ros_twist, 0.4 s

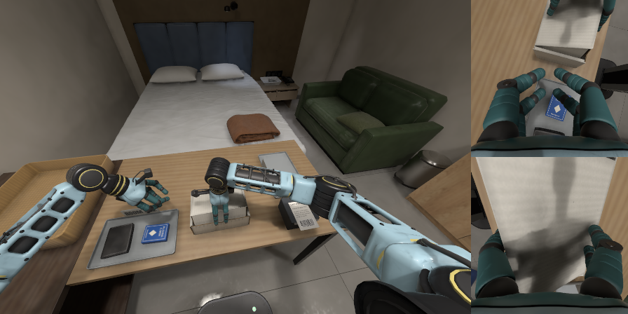R 450 -5 885, 9 5 -99, 100 0 9, 112, tips 19 -66 131, 19 66 131, -19 66 131, -19 -65 130. L 470 193 959, 14 -51 -85, -97 -26 0, 12, tips 19 14 131, 19 -14 131, -19 -14 131, -19 14 131. Base. Camera 135 -13 1458, 70 -13 -71, -18 -98 0

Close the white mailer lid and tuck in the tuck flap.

right_twist: {linear: {x: -0.110, y: 0.001, z: 0.072}, angular: {x: 0.00, y: 0.02, z: 0.00}}
right_gripper: {position: 0.108}
right_thumb: {thumb_x: 0.000, thumb_y: 0.004, thumb_z: 0.000}
right_index: {index_x: 0.000, index_y: -0.003, index_z: 0.000}
right_middle: {middle_x: 0.000, middle_y: -0.005, middle_z: 0.000}
right_ring: {ring_x: 0.000, ring_y: 0.004, ring_z: -0.002}
left_twist: {linear: {x: -0.001, y: 0.000, z: 0.000}, angular: {x: 0.00, y: 0.00, z: 0.00}}
left_gripper: {position: 0.012}
left_thumb: {thumb_x: 0.000, thumb_y: 0.000, thumb_z: 0.000}
left_index: {index_x: 0.000, index_y: 0.000, index_z: 0.000}
left_middle: {middle_x: 0.000, middle_y: 0.000, middle_z: 0.000}
left_ring: {ring_x: 0.000, ring_y: 0.000, ring_z: 0.000}
cmd_vel: {linear: {x: 0.000, y: 0.000}, angular: {z: 0.000}}
